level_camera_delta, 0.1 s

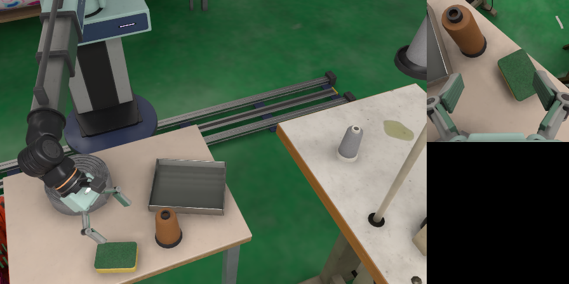R -223 847 493, 61 74 -27, -40 0 -92, 96. Camera 941, 0 75 66, 100 0 0

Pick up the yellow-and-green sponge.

R468507472501476501500
